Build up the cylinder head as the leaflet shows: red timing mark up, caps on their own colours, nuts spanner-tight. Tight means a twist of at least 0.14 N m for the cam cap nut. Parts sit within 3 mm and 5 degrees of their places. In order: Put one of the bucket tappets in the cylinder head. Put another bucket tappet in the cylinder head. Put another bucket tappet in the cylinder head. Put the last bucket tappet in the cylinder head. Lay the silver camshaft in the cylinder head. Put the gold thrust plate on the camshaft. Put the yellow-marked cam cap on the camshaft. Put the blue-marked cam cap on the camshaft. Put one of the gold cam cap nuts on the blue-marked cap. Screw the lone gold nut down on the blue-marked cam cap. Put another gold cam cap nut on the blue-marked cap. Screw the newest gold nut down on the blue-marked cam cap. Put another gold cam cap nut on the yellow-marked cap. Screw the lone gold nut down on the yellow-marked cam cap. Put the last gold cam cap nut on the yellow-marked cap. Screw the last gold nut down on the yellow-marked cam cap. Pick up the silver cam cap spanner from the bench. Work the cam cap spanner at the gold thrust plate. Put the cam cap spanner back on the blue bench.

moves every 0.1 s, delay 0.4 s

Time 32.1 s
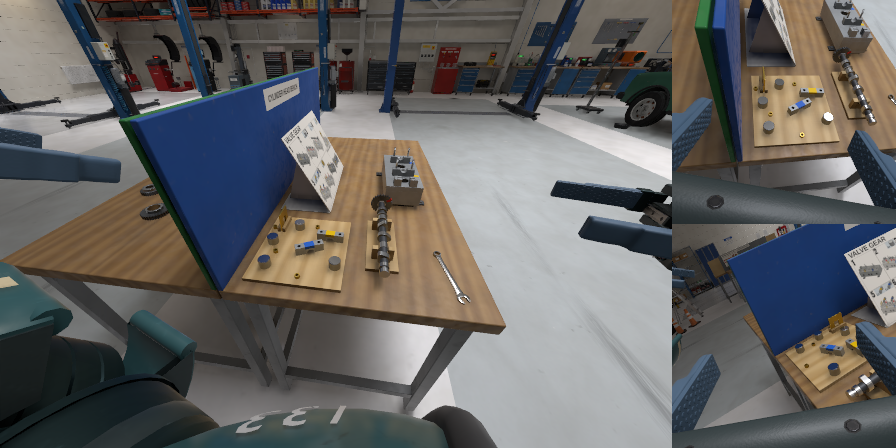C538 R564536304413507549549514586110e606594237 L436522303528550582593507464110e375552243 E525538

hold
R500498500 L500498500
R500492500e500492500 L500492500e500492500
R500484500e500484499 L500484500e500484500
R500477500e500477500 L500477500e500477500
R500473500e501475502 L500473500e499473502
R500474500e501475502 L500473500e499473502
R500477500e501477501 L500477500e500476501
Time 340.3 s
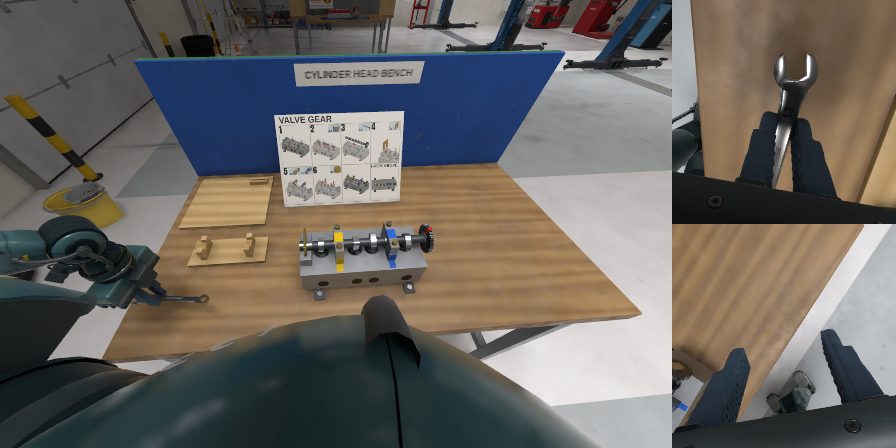C549 R618549300520595524577500436059e635539231 L398626301500600500497500600014e368532245 E510549

hold
L500500500
hold
hold
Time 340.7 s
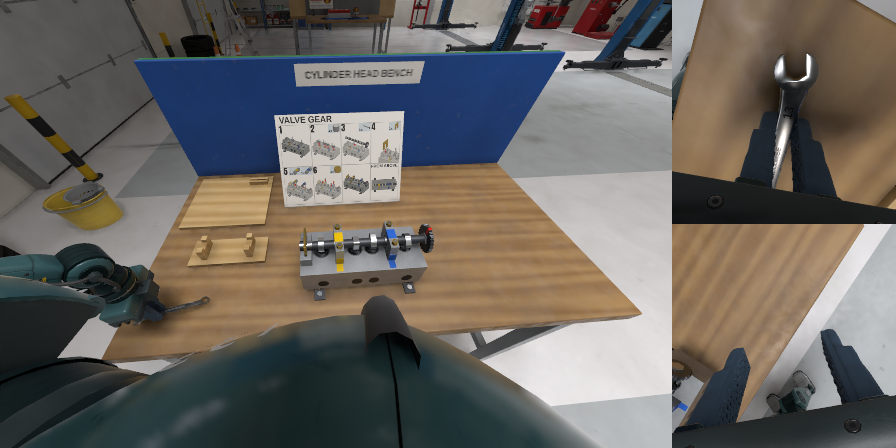C549 R618549300520595524577500436059e635539231 L392640298499600499470501596014e368534250 E510549

L500502500
L500504500
L500505500
L500505500
L500505500
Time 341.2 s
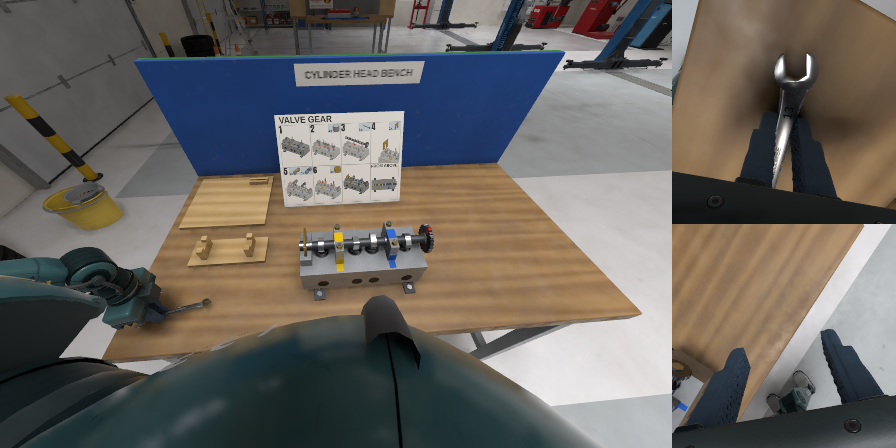C549 R618549300520595524577500436059e635539231 L392641298499600499471500596014e368535250 E510549

L500504500
L500500500
hold
hold
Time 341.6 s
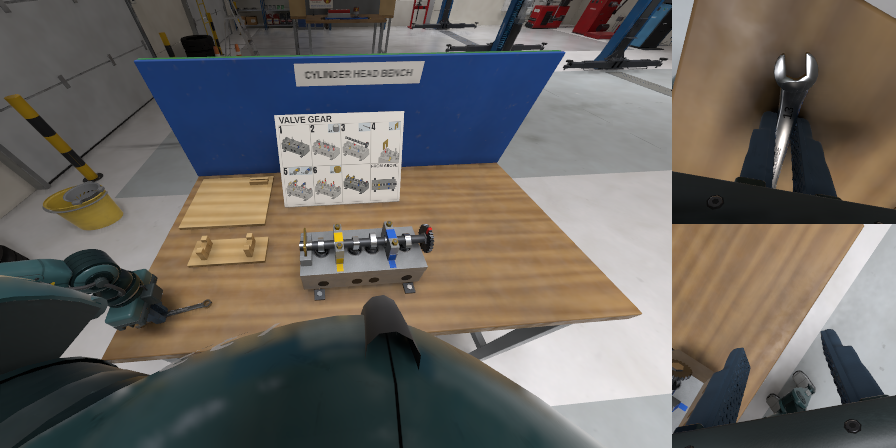C549 R618549300520595524577500436059e635539231 L392643298499600499471500596014e368535251 E510549

hold
hold
hold
L500500500500499500514
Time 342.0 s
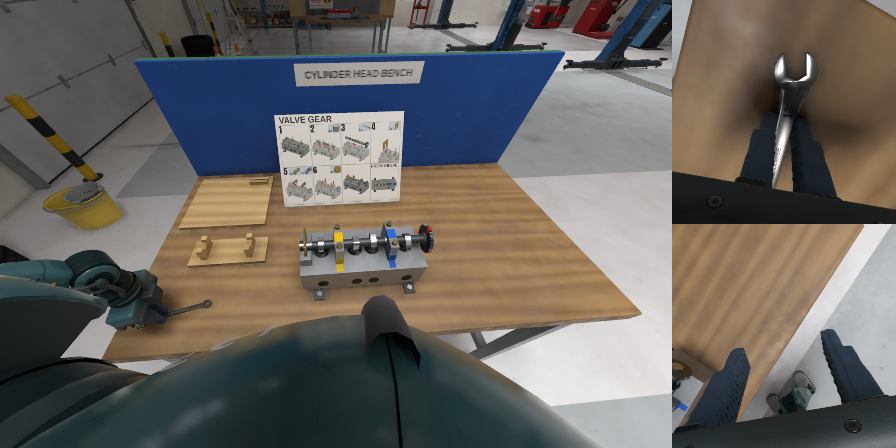C549 R618549300520595524577500436059e636539231 L392643298499600499471500596014e368535252 E510549

hold
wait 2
L500498501
L499489501
L496477504501500500500
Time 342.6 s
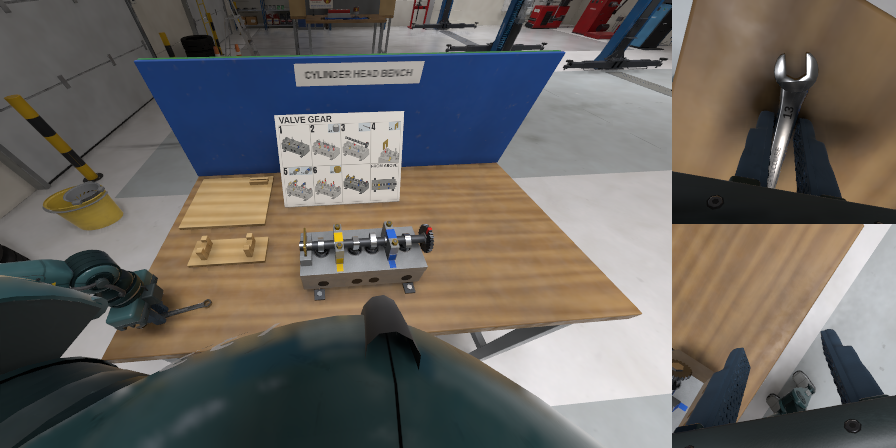C549 R618549300520595524577500436059e635539231 L392643298499600499470500595022e368535252 E510549

L488468512504500503500
L481464520507500507540
L476463525510500510540
L475463526512500510539
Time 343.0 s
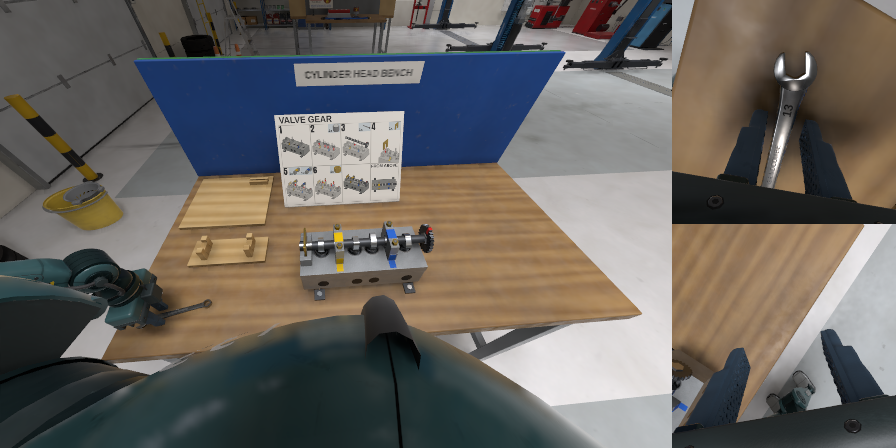C549 R618549300520595524577500436059e635538231 L392641298499600499470500595028e368535250 E510549

L476466524511500509500
L479471521508500508500
L484478517506501506500
L489485512504500504500
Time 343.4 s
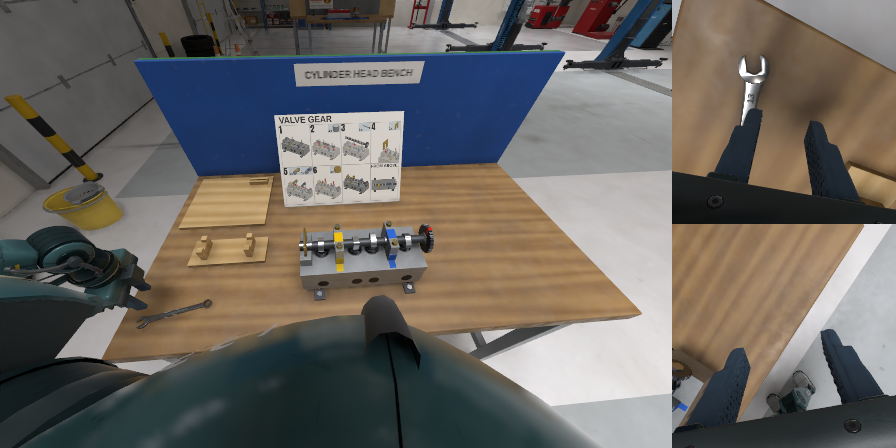C549 R618549300520595524577500436059e635539231 L385627305490599508470489595040e368530243 E510549

L494492506502500502500
L497498502
hold
hold
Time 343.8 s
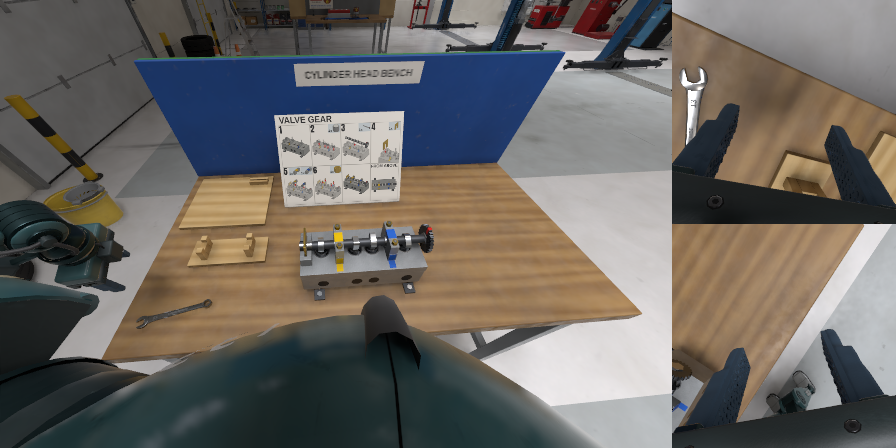C549 R618549300520595524577500436059e635539231 L376615314479596521473474593070e368528239 E510549

hold
hold
hold
hold
